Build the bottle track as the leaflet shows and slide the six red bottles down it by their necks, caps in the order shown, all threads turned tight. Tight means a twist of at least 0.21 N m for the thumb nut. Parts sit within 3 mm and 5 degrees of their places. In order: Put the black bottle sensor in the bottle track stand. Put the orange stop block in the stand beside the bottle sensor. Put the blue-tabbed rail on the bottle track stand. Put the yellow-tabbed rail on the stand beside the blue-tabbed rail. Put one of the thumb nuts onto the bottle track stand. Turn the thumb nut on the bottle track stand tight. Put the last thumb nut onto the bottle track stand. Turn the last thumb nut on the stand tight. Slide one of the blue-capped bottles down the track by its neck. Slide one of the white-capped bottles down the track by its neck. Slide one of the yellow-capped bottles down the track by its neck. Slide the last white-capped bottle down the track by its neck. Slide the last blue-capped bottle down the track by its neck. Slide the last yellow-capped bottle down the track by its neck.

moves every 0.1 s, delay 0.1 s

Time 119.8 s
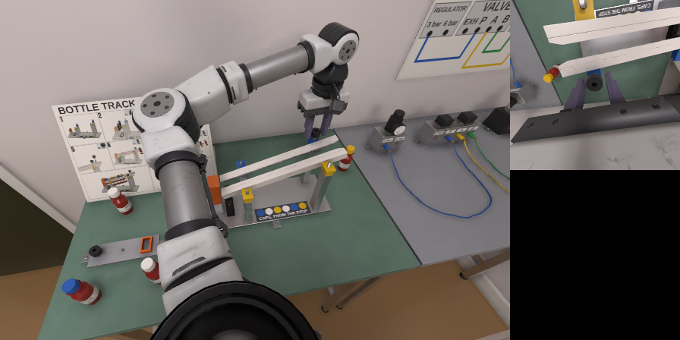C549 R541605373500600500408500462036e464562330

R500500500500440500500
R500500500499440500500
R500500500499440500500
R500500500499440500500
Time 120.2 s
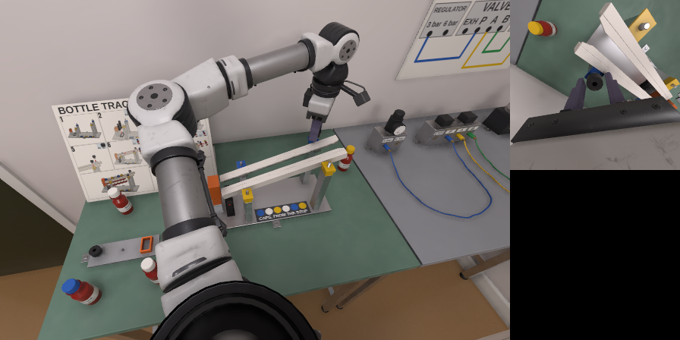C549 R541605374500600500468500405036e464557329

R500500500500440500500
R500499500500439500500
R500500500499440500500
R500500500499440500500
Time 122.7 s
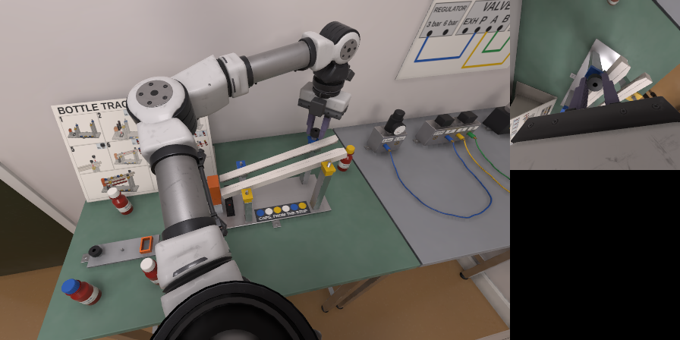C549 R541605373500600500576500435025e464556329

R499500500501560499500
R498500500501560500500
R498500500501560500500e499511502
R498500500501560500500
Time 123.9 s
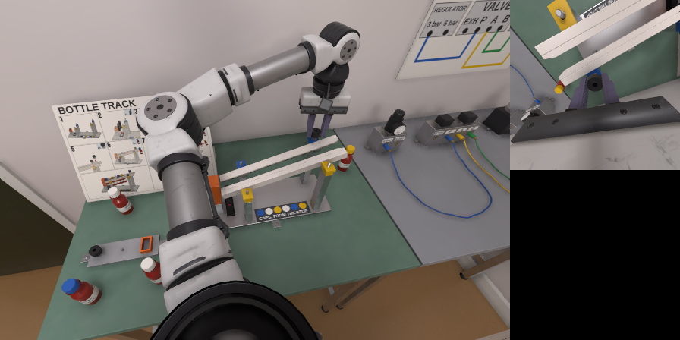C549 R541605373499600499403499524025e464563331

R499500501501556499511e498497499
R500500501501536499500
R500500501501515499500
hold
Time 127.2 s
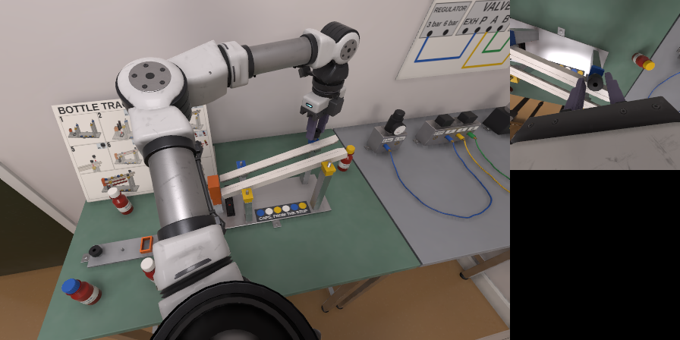C549 R541605373500600500567500574036e464548326

R500500500499444500479
R501499500500464500500
R499500500500486500500
R500500500
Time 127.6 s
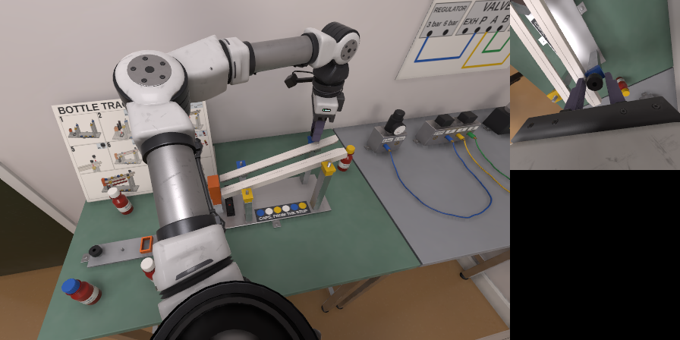C549 R541605374500600500510500600035e465545326

R500500500
hold
R500500500500504500500
R500500500500523500500
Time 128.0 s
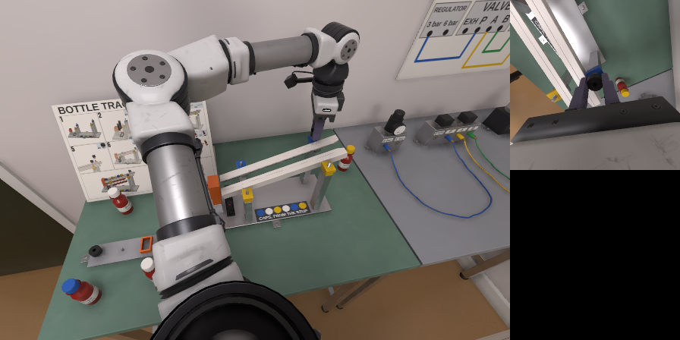C549 R541605373500600500510500600025e465545325

R500500500500545500500
R500500500501557500500
R500500500501559500500
R500500500501559500500
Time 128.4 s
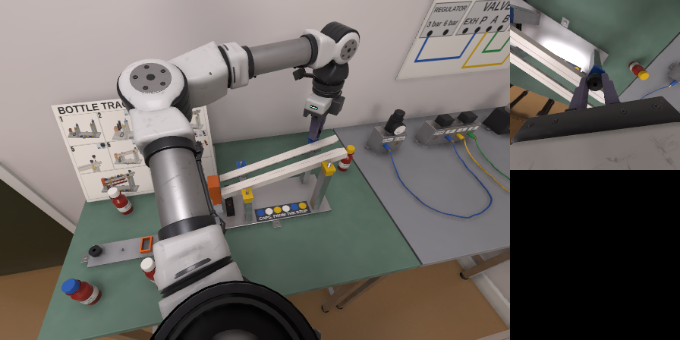C549 R541605373500600499574501567025e464550327

R500500500501560499500
R500500500501560499500
R500500500501559499500e497514503
R499500500501559499500
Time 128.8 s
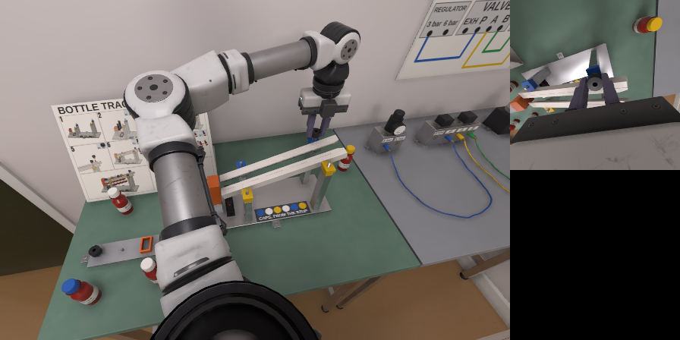C549 R541605373499600499600501500025e464553328

R499500500501559499500
R499500500501560499500
R499500500500560499500
R499500500500559499500
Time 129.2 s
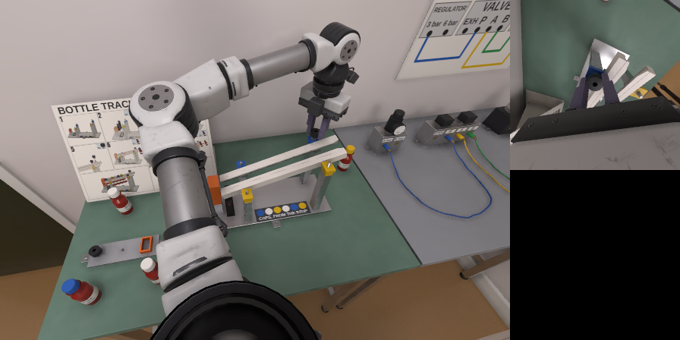C549 R541605373499600500566500425025e464558329

R499500500500559499500
R499500500500559499500
R499500500500559499500
R499500500500559499500
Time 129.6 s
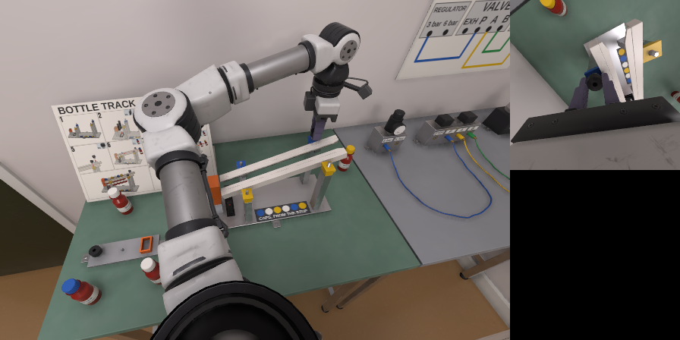C549 R541605373500600500478500402025e464562330

R499500500501560499500e497496498
R499500501501560499500
R499500501501559500500
R499500501501559500500
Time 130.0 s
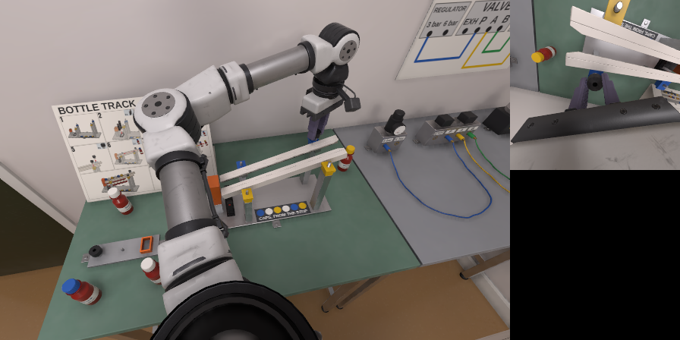C549 R541605373500600500418500443025e464562330

R499500501501559499500
R499500501501559499500e498494498
R499500501501559499500
R499500501501560499500
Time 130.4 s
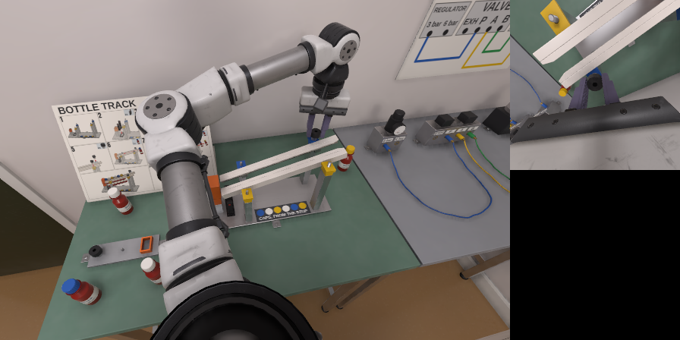C549 R541605373500600499403500524025e464563331

R499500501501556499511
R499500501501536499500
hold
hold
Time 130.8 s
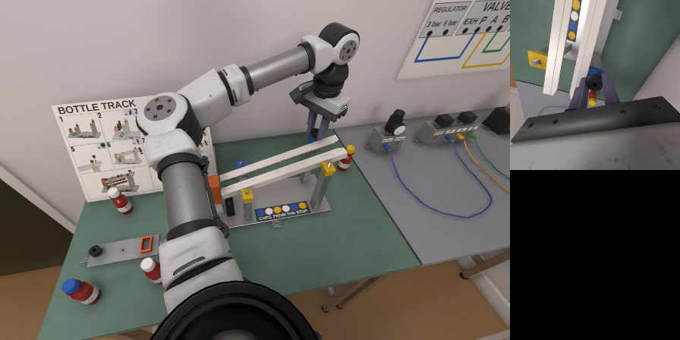C549 R541605373500600500436500577026e464564331

R500500500
R501500500500500500500
hold
R500500500
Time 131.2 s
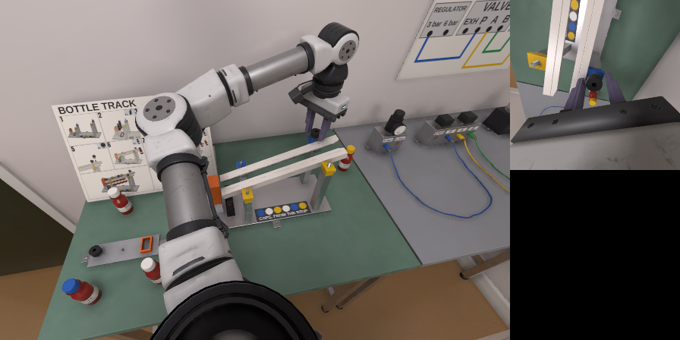C549 R541605374500600500436500577036e464564331

hold
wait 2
R500500500500477500500
R500500500500453500500
R500500500500441500500
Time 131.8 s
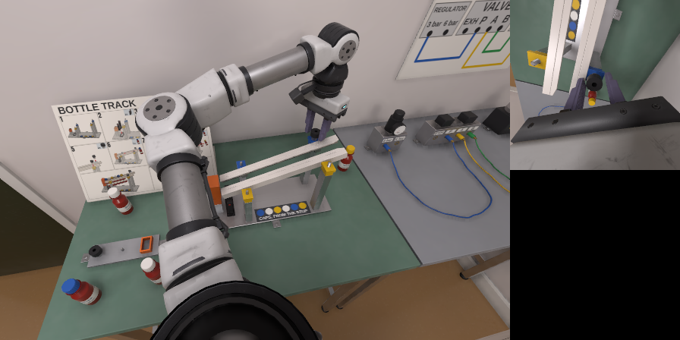C549 R541605373500600500422500562036e464563330

R500500500499441500500
R500500500499441500500
R500500500499441500500
R500500500500440500500
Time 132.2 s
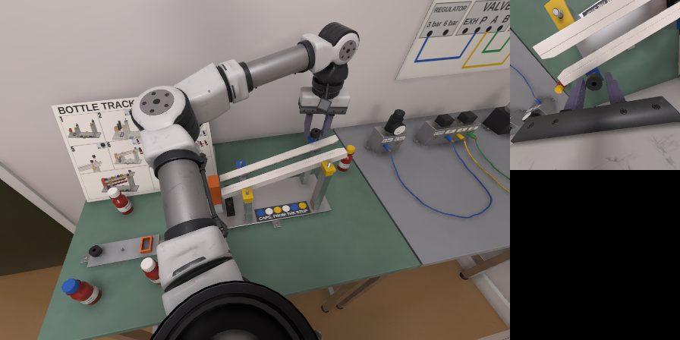C549 R541605374500600500400500493036e464560330

R500499500500440500500
R500500500500441500500
R500500500499441500500
R500500500499441500500
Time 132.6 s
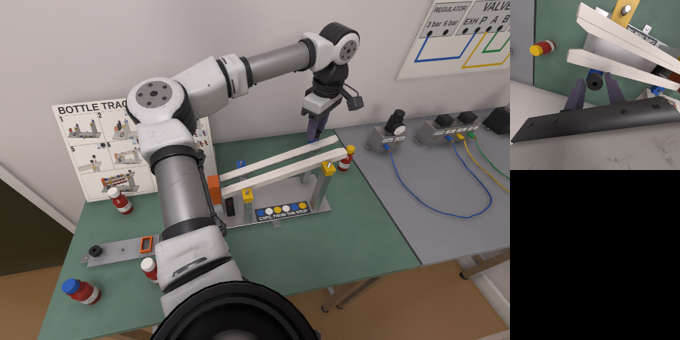C549 R541605373500600500439500421036e464556329

R500500500500440500500
R500500500500440500500
R500500500500441500500
R500500500499441500500
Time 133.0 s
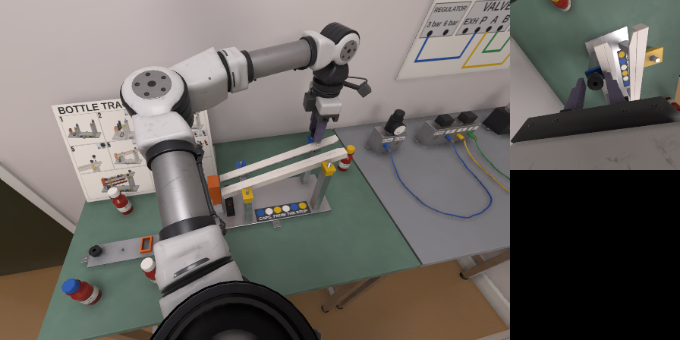C549 R541605373500600500519500402036e464551327

R500500500499441500500e500498499
R500499500500441500500
R500500500500441500500e499498499
R500499500500440500500e499503501
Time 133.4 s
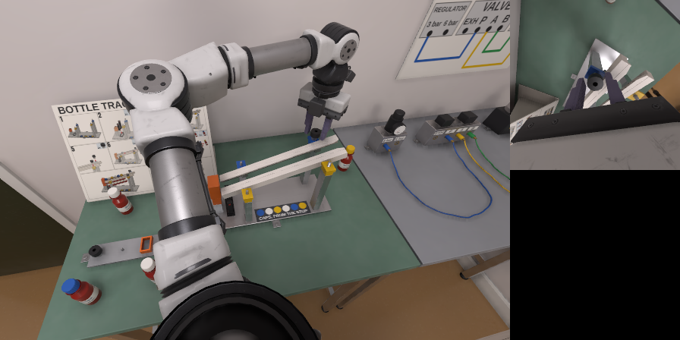C549 R541605373500600500586500449036e464548326

R501500500499440500500
R500501500499441500500e500499500
R500500500500441500500e499501500
R500500500500441500500
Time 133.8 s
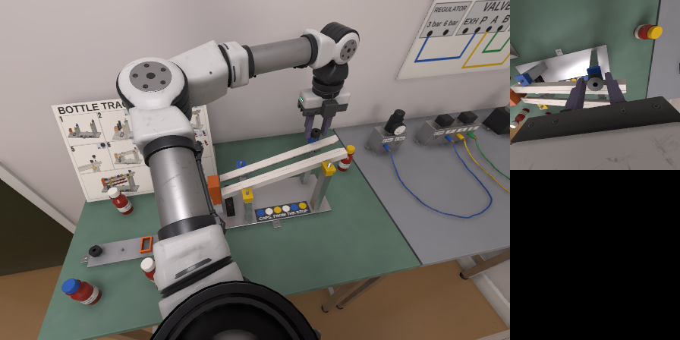C549 R541605373500600500595500531036e464548326

R500500500499440500500e501500500
R500499500499440500500e500502501
R500500500499445500479
R500500500500464501500
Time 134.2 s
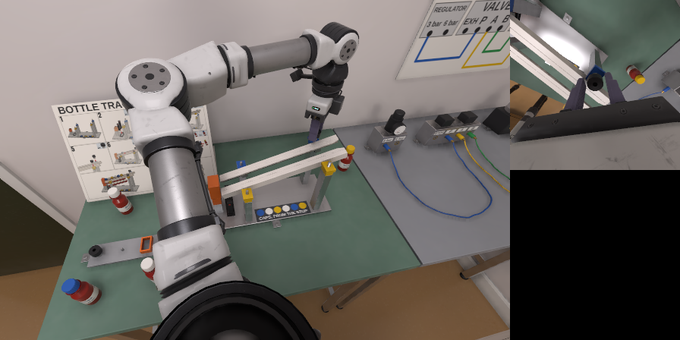C549 R541605373501600500540500592036e464548326

hold
hold
hold
hold
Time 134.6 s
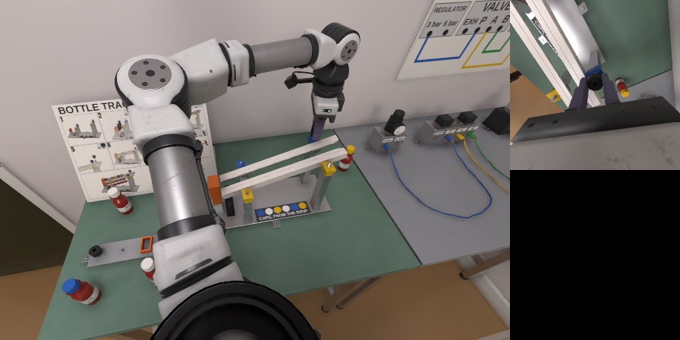C549 R541605373500600500509500600025e465547326

R500500500500504500500
R500500500500523500500
R500500500500544500500
R500500500500556500500
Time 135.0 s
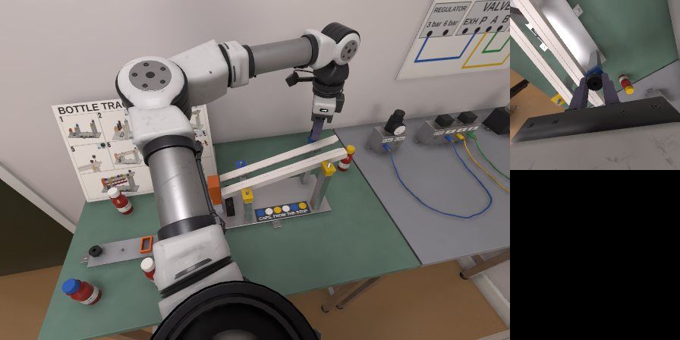C549 R541605373500600500530500595025e465547326

R500500500500559500500
R500500500500559499500
R499500500501559499500e497516504
R499500500501559499500
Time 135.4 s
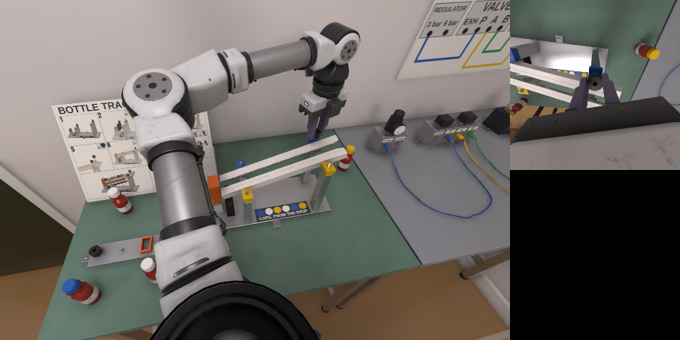C549 R541605373500600500591500542025e464552328

R499500500501559499500
R500500500501559499500
R499500500500559499500
R499500500500559499500
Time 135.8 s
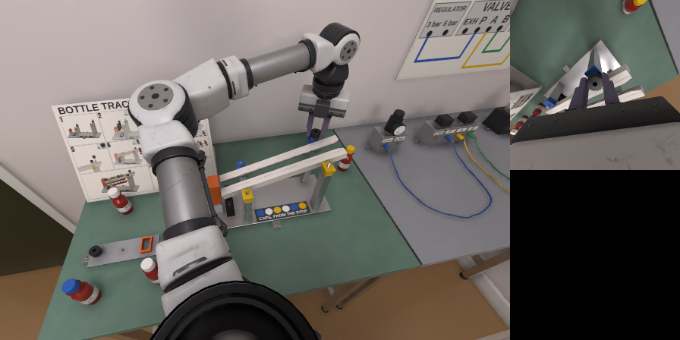C549 R541605373500600500592500460025e464558329

R499500500501559499500
R499500500500559499500
R499500500500559499500
R499500500500559499500
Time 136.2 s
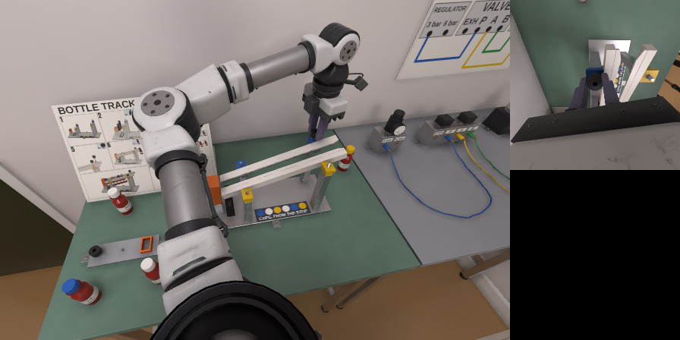C549 R541605373500600500522500402025e464562330

R499500500500559499500
R499500500501559499500e499496499
R499500500501559499500
R499500500501559500500
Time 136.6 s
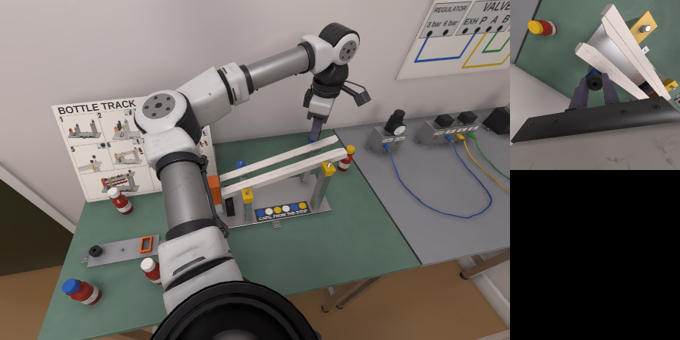C549 R541605373500600500451500413025e464563330

R499500501501559500500
R499500501501559500500
R499500501501559499500e498494498
R499500501501559499500
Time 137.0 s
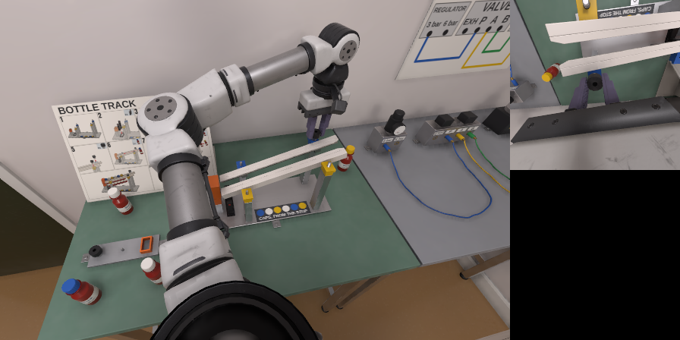C549 R541605373500600499402499479025e464564331

R499500500501555499500
R499500500501536499500
hold
R499500500500504500500
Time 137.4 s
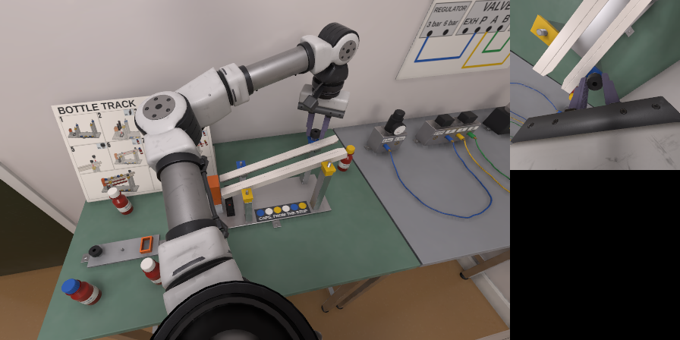C549 R541605373500600500408500539026e464563330

hold
hold
R499500500500501500514
hold
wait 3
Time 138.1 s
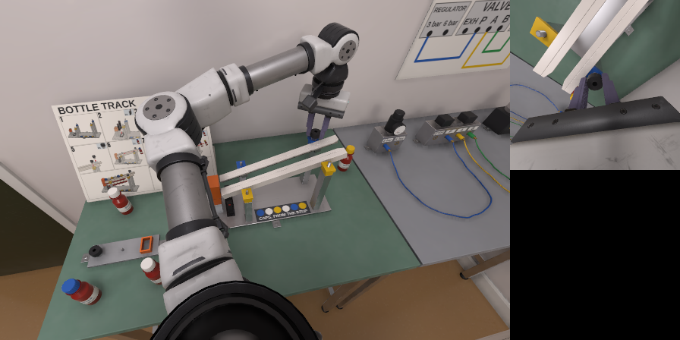C549 R541605373500600500408500540026e464563331

hold
R500499500
R500491499
R498483498e499487497
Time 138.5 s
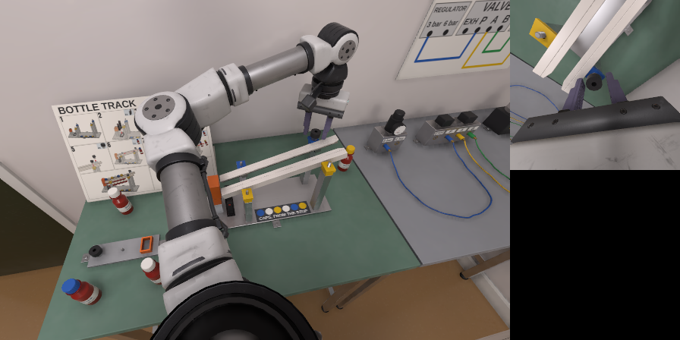C549 R541605373500600500408500540040e464563330

R491484492e489481491
R480491485e478480485
R467497476e464488479
R456500469500499500500
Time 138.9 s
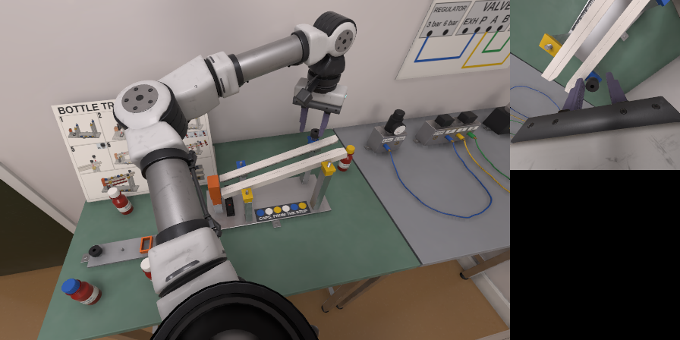C549 R535600369500600500408500540040e460557327

R450503466500494500500
R447506466500488500500
R445509468499481500500
R444511469499475500503
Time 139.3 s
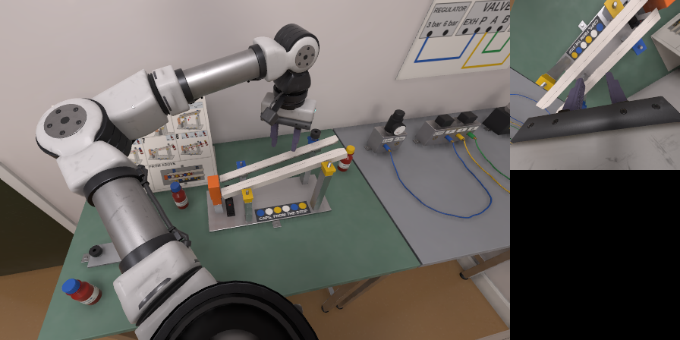C549 R515601355500600501404500530040e440557314

R444513470499471500500
R444514472499469500500
R443515474499467500500
R443516475499465501500
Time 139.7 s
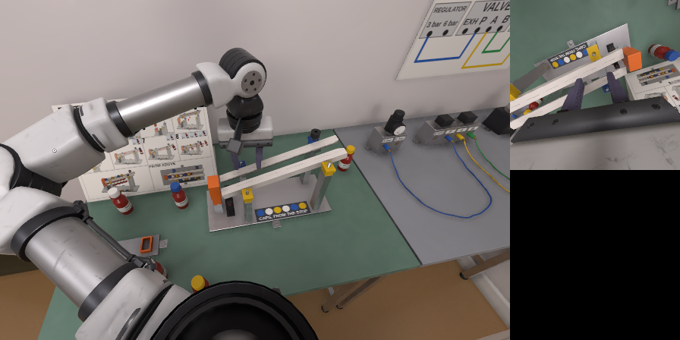C549 R492607343501600501401501489043e421559293

R443518475499463501500
R444519477499462500503
R443520478500462500500
R443521479500462500500
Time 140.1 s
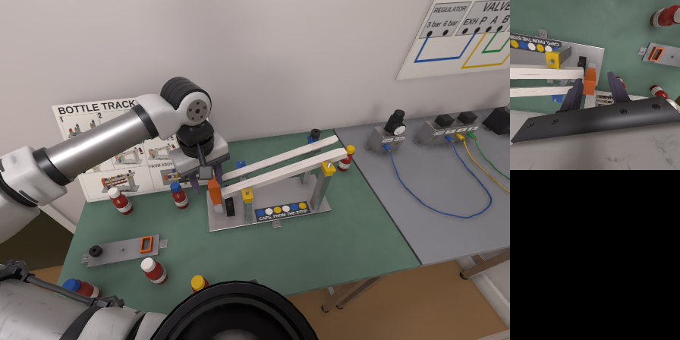C549 R469614333501600500420501440046e411562268

R443522480499462500500
R443523481499462500500
R443523482499462501500
R443523483500462501503
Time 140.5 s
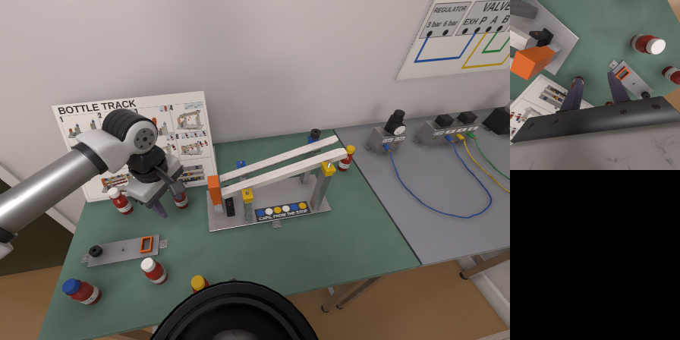C549 R446624324501600500463500407046e408566245

R443524484500464501500
R443524484500466500500
R443524484500467500500
R443523483500469500504
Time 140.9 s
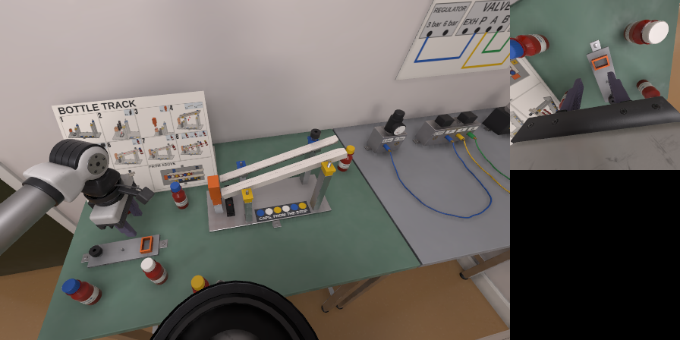C549 R422634317501600500514500401049e409570230

R444522483500473501500
R447519483500476501500
R458514486500482501500
R471509489500489500500
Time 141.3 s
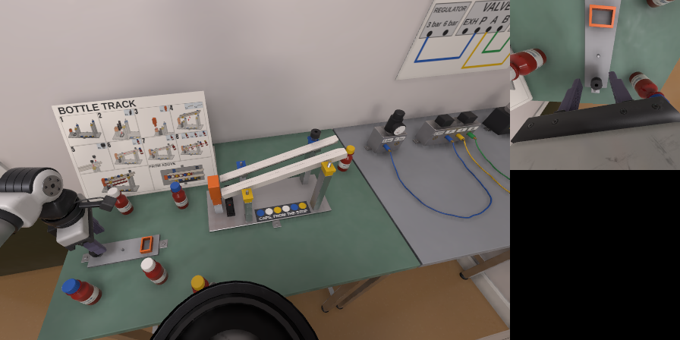C549 R398643310500600500552500415050e411575221

R486504494500495500500
R495501498
hold
hold
hold
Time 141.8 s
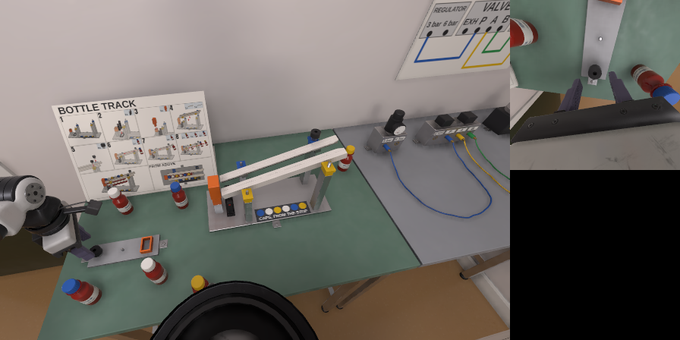C549 R394644308501600500556500417050e411576220

hold
R501509500
R502518501
R502522501
R501519500500500501500
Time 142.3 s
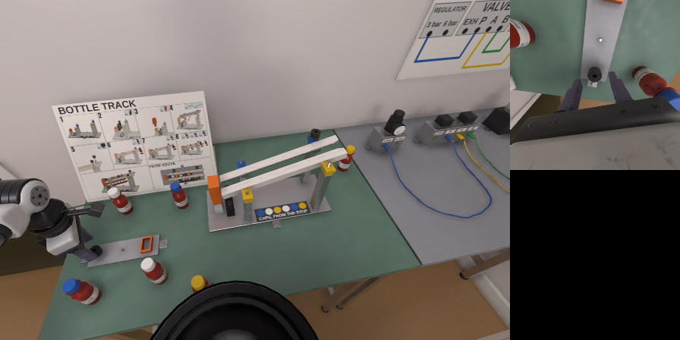C549 R395647308500600500556500417050e411577221

R500511499
R500504500
hold
R500500500500500500465
R500500500
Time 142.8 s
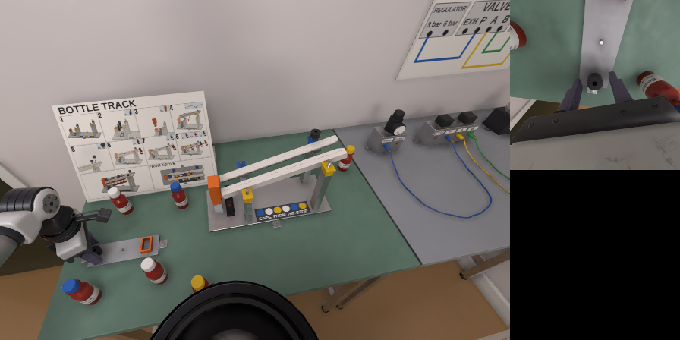C549 R395652308500600500556500417050e411579221

hold
hold
hold
hold
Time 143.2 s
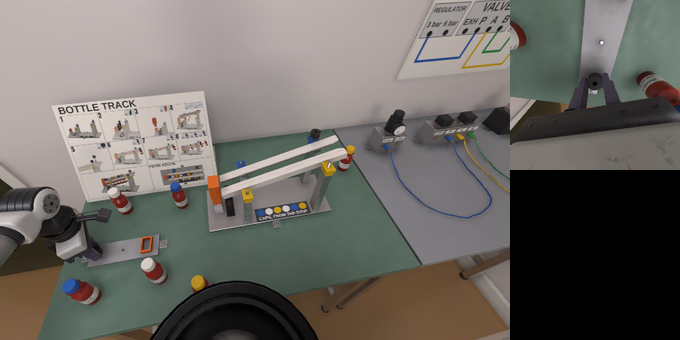C549 R395652308500600500556500417025e411579221

hold
hold
R504490501500499500500
R510481502500497500500
R524477506500493499500
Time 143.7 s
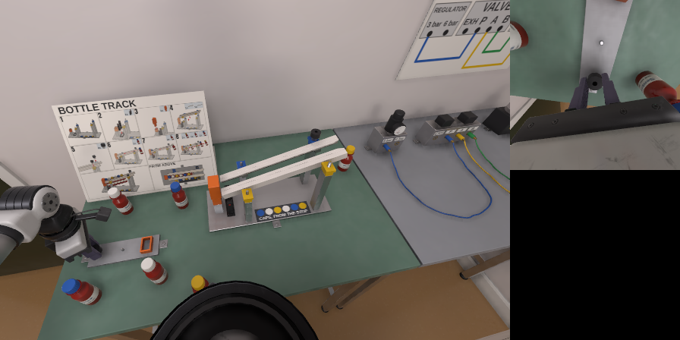C549 R396650308499600500557500418025e411579221

R538479510500488499500
R550480513500483500500
R556479514500479500500
R559478515500476499500e496490521
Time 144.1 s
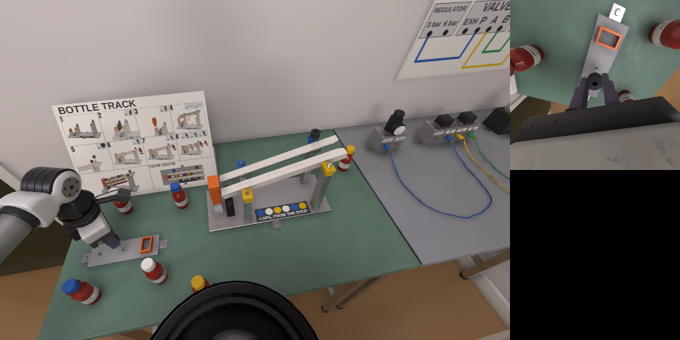C549 R412641313499600500571501430025e411574223

R560479515500475499500e495492524
R560479515500473499500
R560479515500472499500
R560479515500470499500
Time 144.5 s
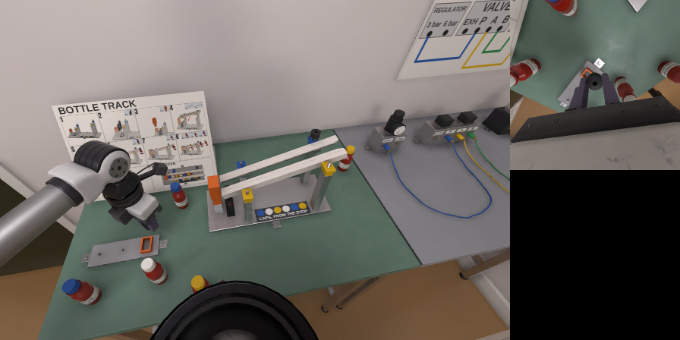C549 R437632319499600500592501460025e409569232

R560479515500469499500
R560479514500469499500
R561480514500469499500
R561480514500468499500
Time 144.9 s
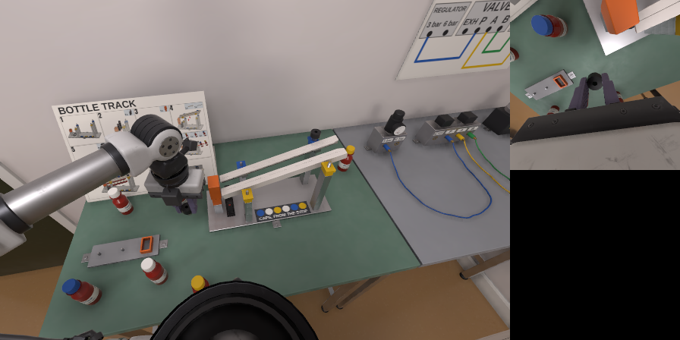C549 R462624325500600500600500502025e409561250

R560480515500468499500
R560479514499468500500
R561479514500468500500e524487559
R561479514500469499500e525499559
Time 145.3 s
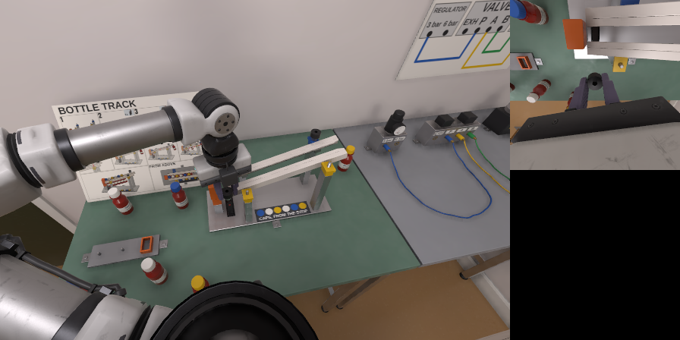C549 R489614332499600500586501551025e418548279

R560481515500470499500e529503559
R559480515500471499500e536502558
R560481515500472500500e540498553
R560481515500474500500e544494548
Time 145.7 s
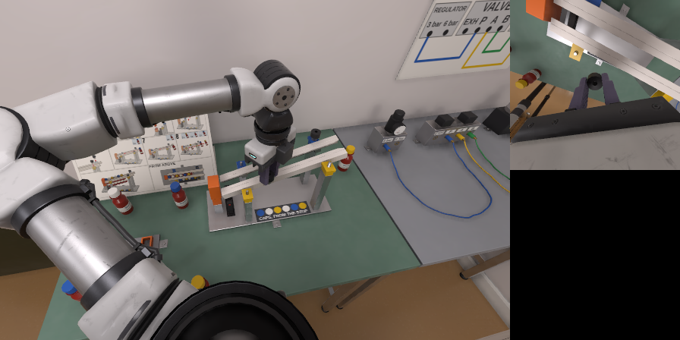C549 R511607338500600500562500578025e428548297

R560481516500475500500e548495545
R559482516500477499500e550493538
R555484516500480499500e549488529
R543487513500486500500e540487519
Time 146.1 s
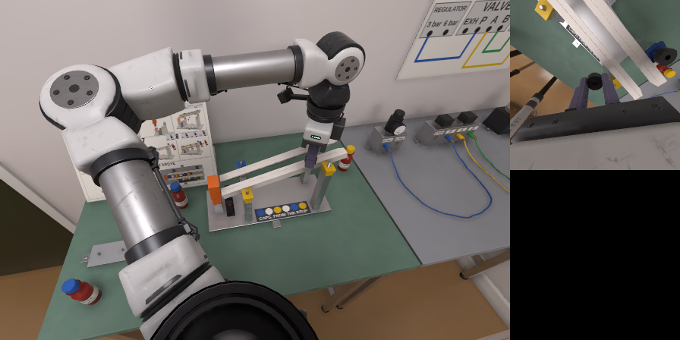C549 R535599344500600500532501595025e447546316

R530491509500491500500
R515496504
R505498502501498499500
hold
